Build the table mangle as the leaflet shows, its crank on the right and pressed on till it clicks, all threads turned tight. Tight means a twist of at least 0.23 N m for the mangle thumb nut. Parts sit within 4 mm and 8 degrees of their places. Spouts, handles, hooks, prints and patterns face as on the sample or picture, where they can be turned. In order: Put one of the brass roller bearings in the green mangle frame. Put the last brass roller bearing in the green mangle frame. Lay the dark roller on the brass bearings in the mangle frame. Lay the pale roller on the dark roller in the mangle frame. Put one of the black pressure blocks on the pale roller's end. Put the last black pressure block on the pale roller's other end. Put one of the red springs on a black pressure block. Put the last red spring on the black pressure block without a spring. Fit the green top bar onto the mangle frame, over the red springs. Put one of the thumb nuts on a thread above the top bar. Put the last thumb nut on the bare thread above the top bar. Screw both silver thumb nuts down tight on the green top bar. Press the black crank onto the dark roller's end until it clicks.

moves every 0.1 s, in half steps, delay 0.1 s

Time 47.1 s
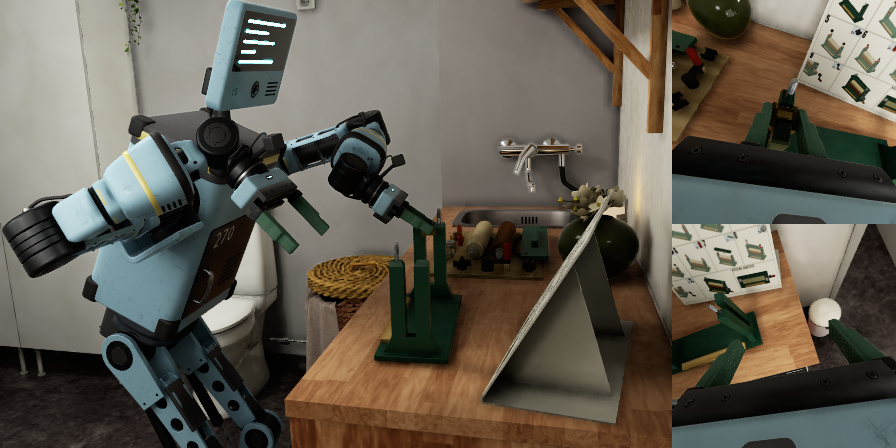C512 R488562511566571474463500407110e384555506 L550583605581556482477501403031e520536688

L500566500
L499568502
L499566502e503534491
L500558500e502530490
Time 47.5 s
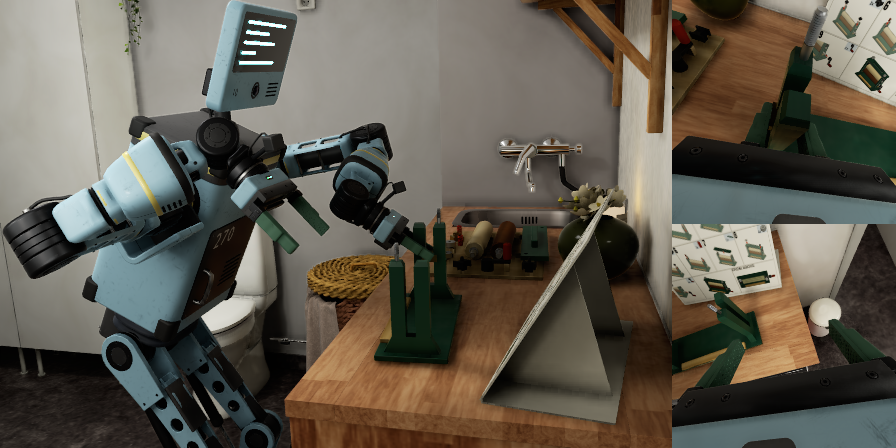C512 R488562511566571474463500407110e384556506 L550598605581556482477501403031e521545687

L498548499e501526492
L498532499
L500520500
L499510502
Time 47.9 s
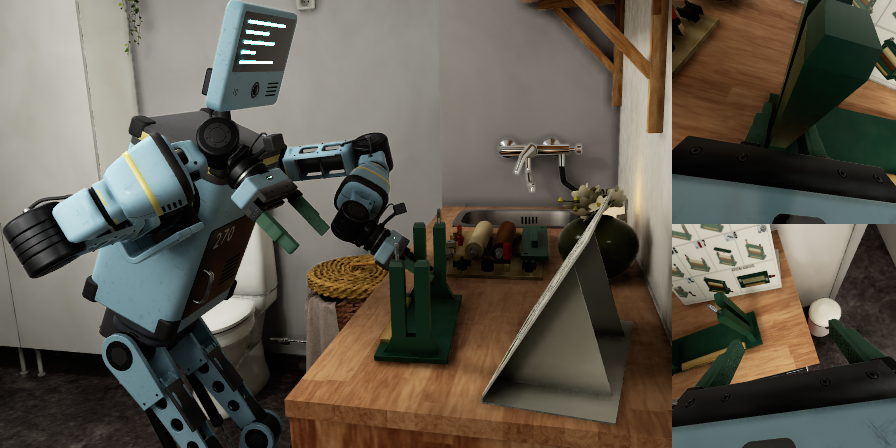C512 R488562511566571474463500407110e384556506 L550608605581556482477501403031e522551685

hold
L499502502499500502500
hold
L500502500500500500517
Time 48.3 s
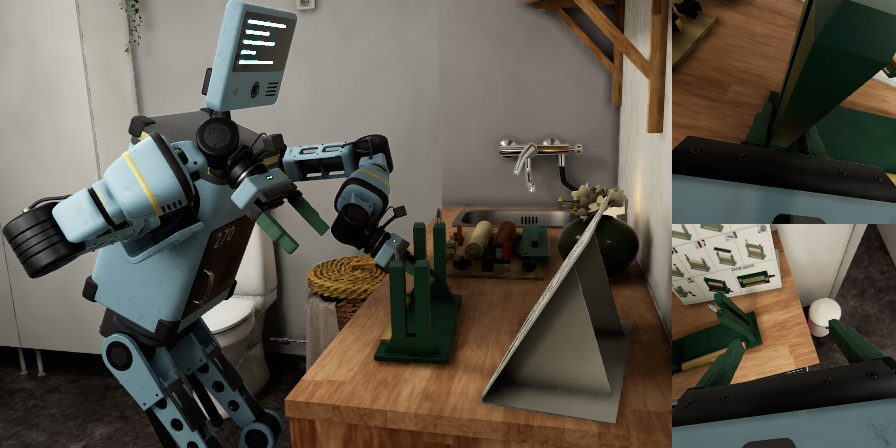C512 R488562511566571474463500407110e384556506 L550610605581556481477501403031e522551685

hold
L500498500
L500482500
L500460500
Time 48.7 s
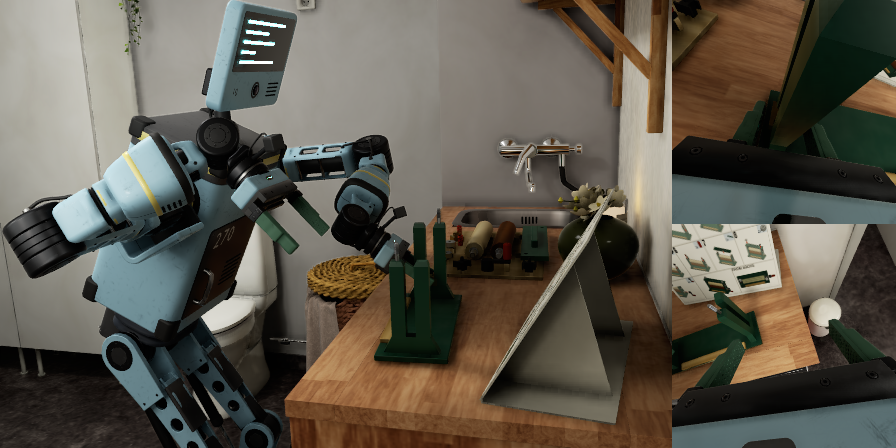C512 R488562511566571474463500407110e384556506 L550610605581556481477501403048e522552685

L500430500
L502406501e494444511
L503394499e491432514
L501390498
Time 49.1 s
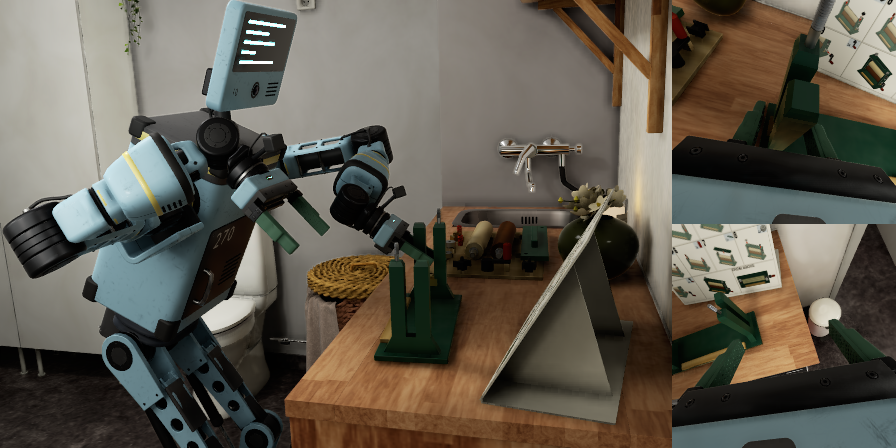C512 R488562511566571474463500407110e384556506 L550596605581556481477501403048e521544687

L500388500
L504394506501500498500
L512422532501508498500
L519450565500516500514
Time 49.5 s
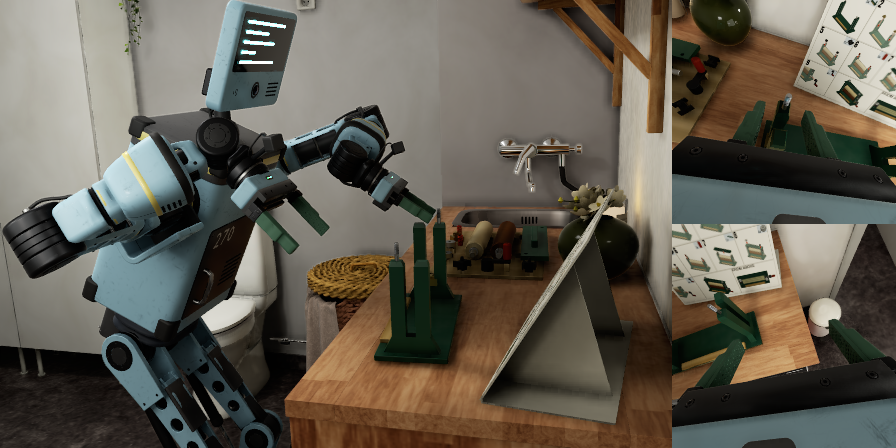C512 R488562511566571474463500407110e384556506 L550572605581556481477501403048e519531691

L527482589499522502500e507494626
L528504598500526500500e500508639
L527514600500526500500
L527518600500526500500
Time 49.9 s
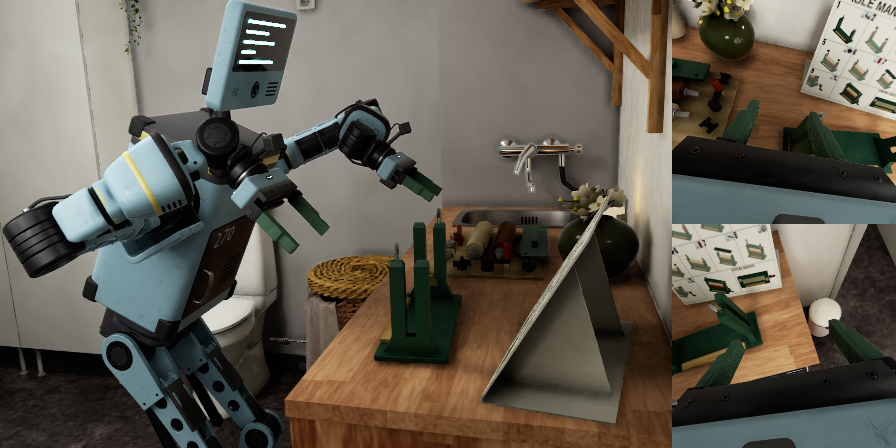C512 R488562511566571474463500407110e384555506 L555566623577556469462501408062e520529716

L527516600500526500500
L528516602500524500500e455534628
L527516600499524502500e444530616
L527516600500526500500e440538606
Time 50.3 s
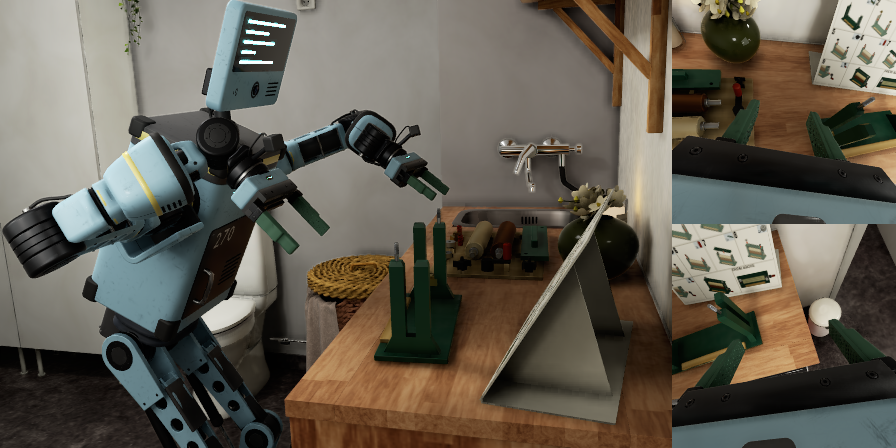C512 R488562511566571474463500407110e384556506 L561570645569556455445501417062e513538746

L527520600500526500500e434540597
L528522598500524500500e437534577
L527532595500524500500e440534563
L524530590501524498500
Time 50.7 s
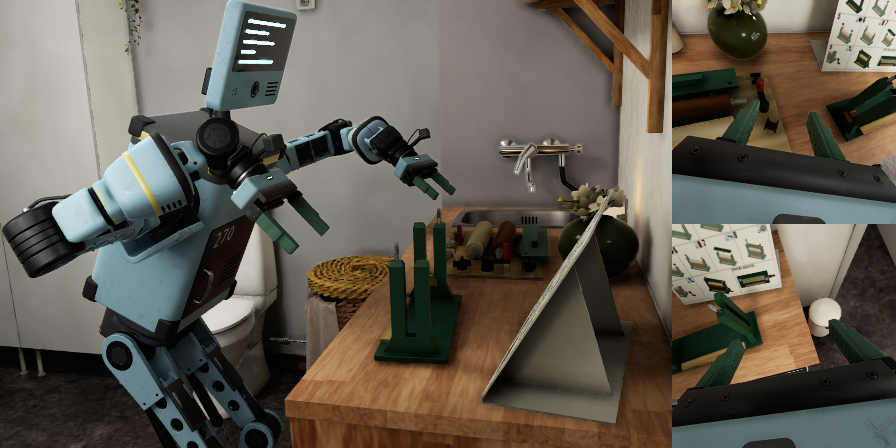C512 R488562511566571474463500407110e384556506 L566575667559557443430501429062e499546767

L525536588501524498500
L524538586500524500500
L523542587502524501500
L524546592502524501500
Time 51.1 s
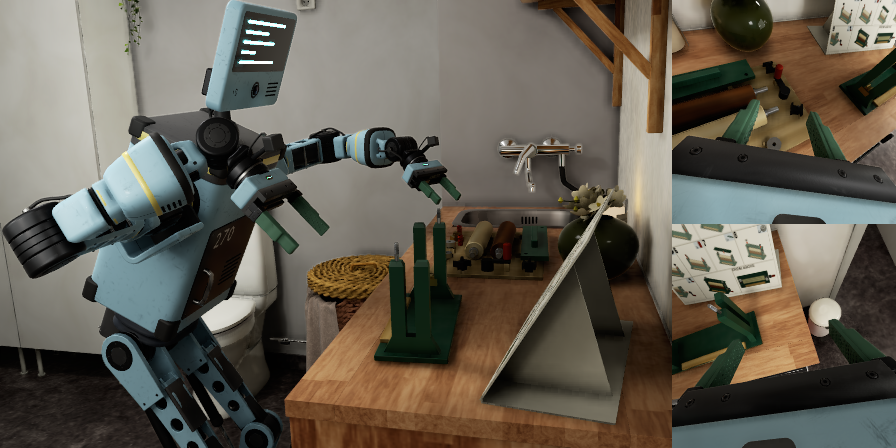C512 R488562511566571474463500407110e384556506 L572582686548557433418501442062e489553776

L523546594502526501500
L523544594501528498500
L524544592501526498500
L525544593500526500500
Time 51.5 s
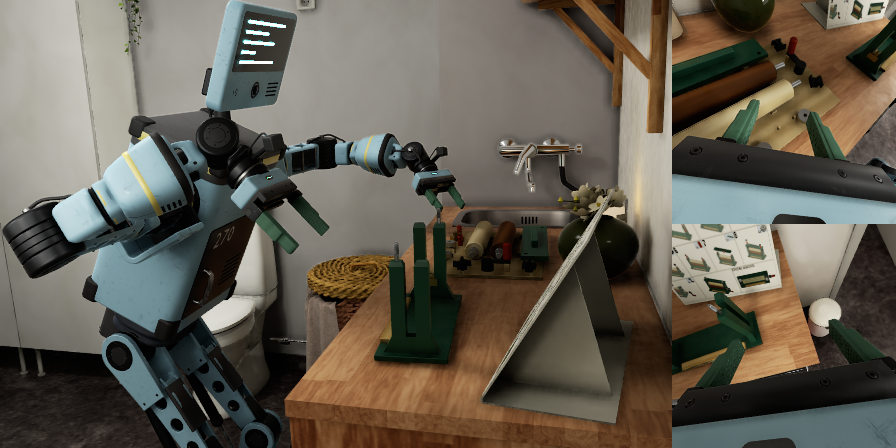C512 R488562511566571474463500407110e384556506 L576592707534557425409501459062e487557778

L523542587500524500500
L521538580501522498500
L515530563503516499500
L511520540502510501500
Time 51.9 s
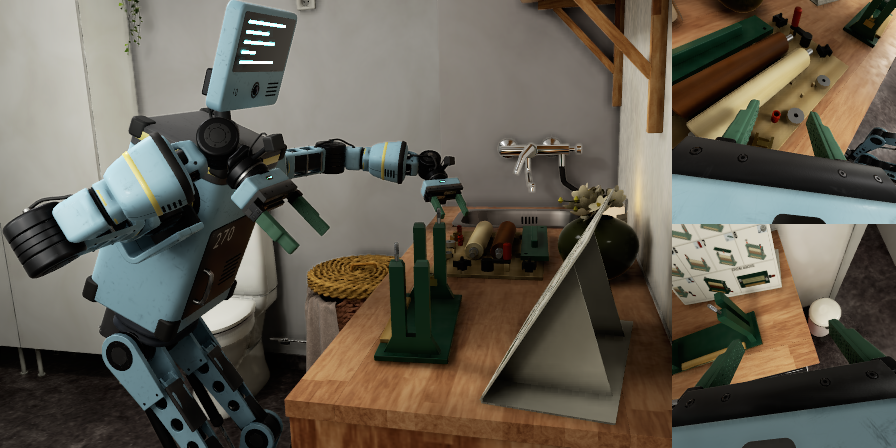C512 R488562511566571474463500407110e384556506 L581601726520557420403501476062e494560773

L505510521500506500500
hold
hold
L501502498502500501486
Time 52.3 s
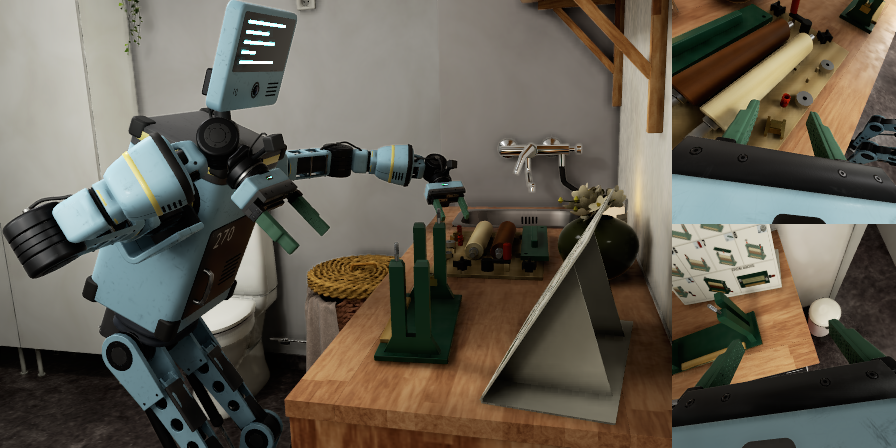C512 R488562511566571474463500407110e384556506 L582604732515557419402501482062e498562769

L503512499
L505524498
L505538498500502500500
L506548496
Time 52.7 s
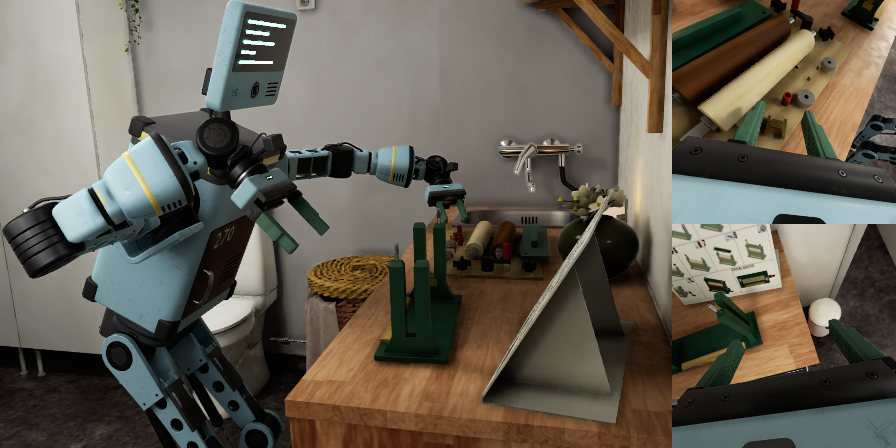C512 R488562511566571474463500407110e384556506 L583607732515558420402501482048e499563768

L503546497
L500538500
L500528500
L500522500
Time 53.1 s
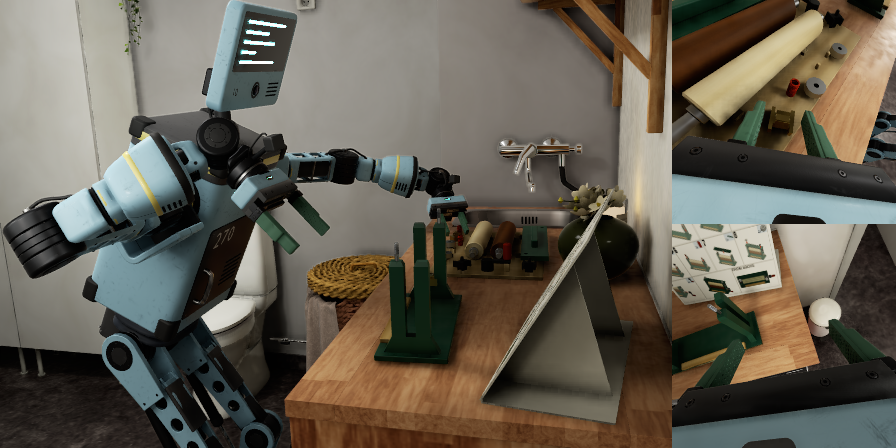C512 R488562511566571474463500407110e384556506 L583616731514558419401501483048e501567766

L500512500
L500504500
hold
L500500500500500500480
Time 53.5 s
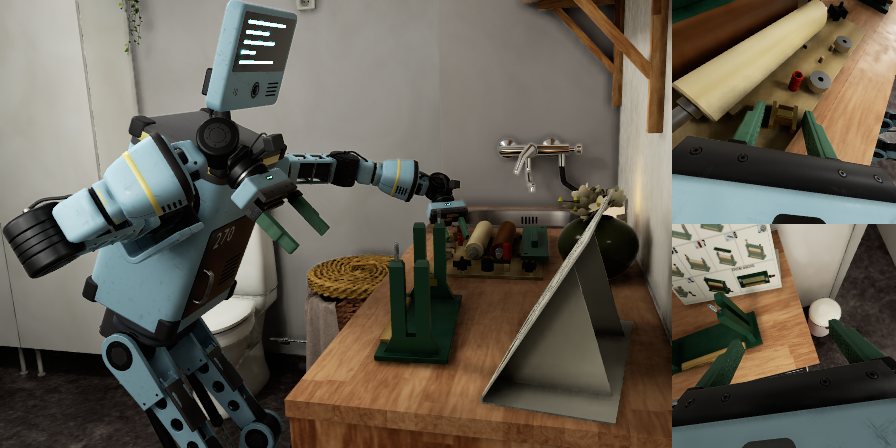C512 R488562511566571474463500407110e384556506 L583619731514558420401501483048e502568765

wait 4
L500500500500500500496
hold
hold
L500484500
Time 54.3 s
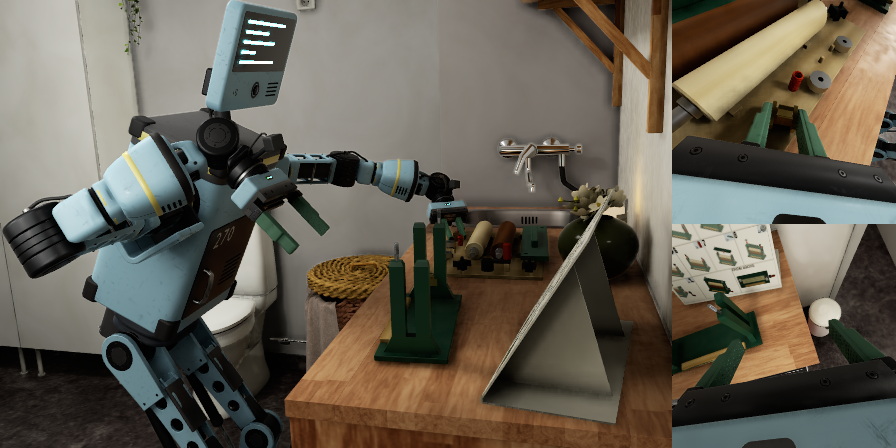C512 R488562511566571474463500407110e384556506 L583619731514558420401501483031e502568765

L501466498
L498446493502496501500
L495438483502492501500e477466528
L490446464503484503500e463464535
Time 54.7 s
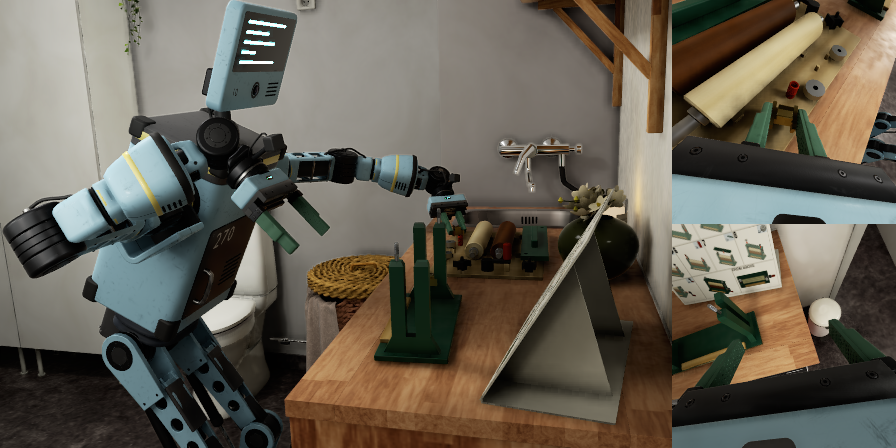C512 R488562511566571474463500407110e384556506 L583613730515558420402501482031e500565767

L484460445504476506500
L480466433506470507500
L478464428508466507500
L475462423505466508500
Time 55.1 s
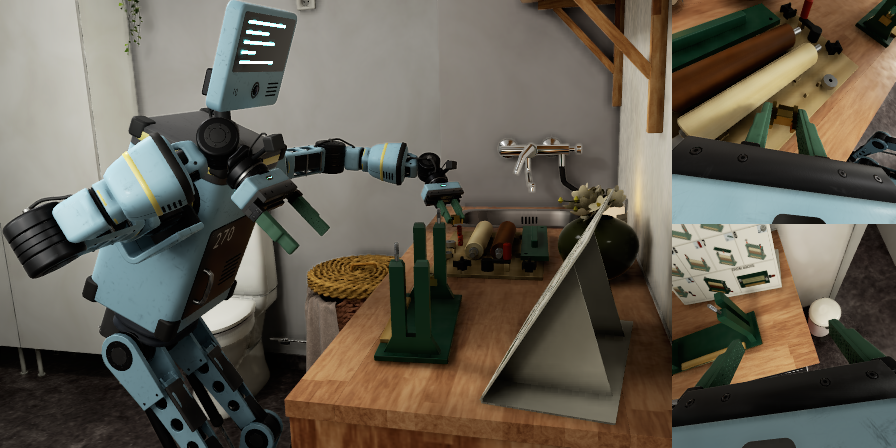C512 R488562511566571474463500407110e384556506 L581603720526562426406498465031e491559775

L475464423505466508500
L477466425505466508500
L478464426504466506500
L478468428503468503500
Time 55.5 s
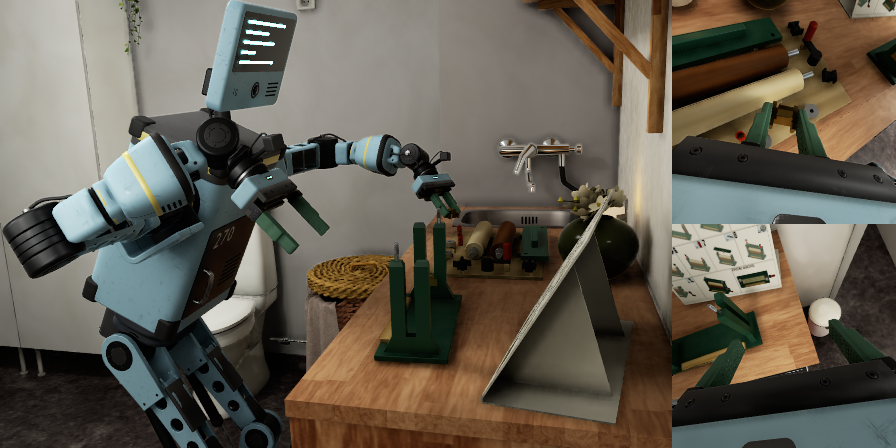C512 R488562511566571474463500407110e384556506 L576595703541567438419496442031e488556777

L478468432504468501500
L479466430505466498500e535470475
L480466428508466496500e542462460
L478464428508464496500
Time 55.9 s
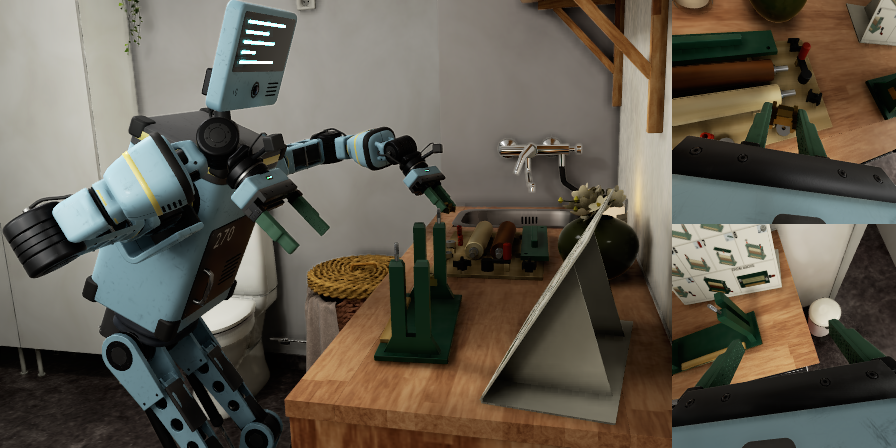C512 R488562511566571474463500407110e384555506 L571588688554569452436498424031e492551773

L477466430508462496500
L478462428506464496500
L477464425504464495500e561450405
L477462425502462494500e555446399
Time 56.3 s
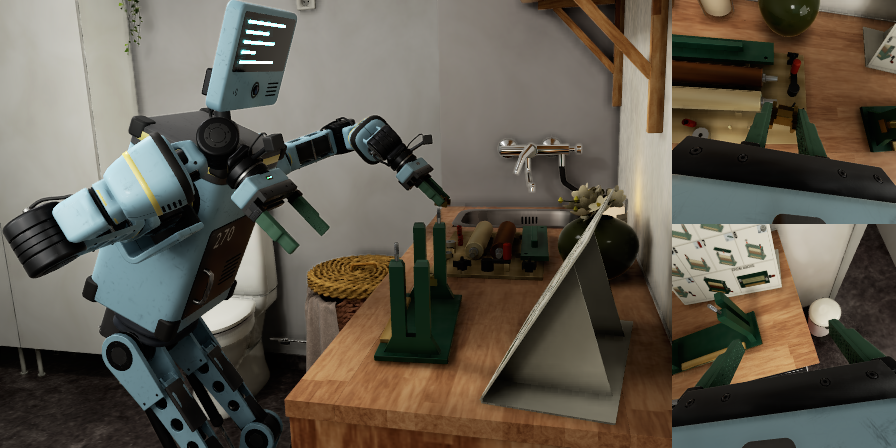C512 R488562511566571474463500407110e384556506 L566580672567569473458505409031e505542760

L477460425498462493500e547450390
L477462425496464492500e537454388
L476462427496464492500e528456378
L475464429496466492500e519464381
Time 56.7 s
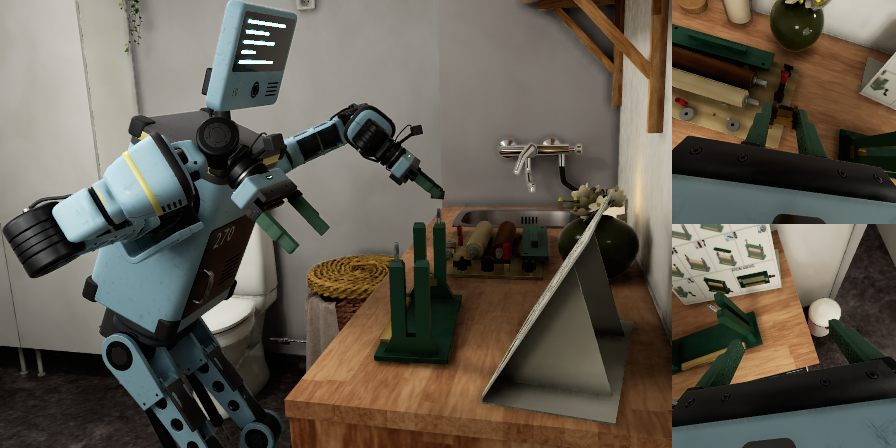C512 R488562511566571474463500407110e384555506 L561571655576565492485505401031e515531736

L476462427495466490500e509468378
L476466432495466490500e501474383
L479472441497470490500e491474397
L484482456498478493500e484472422
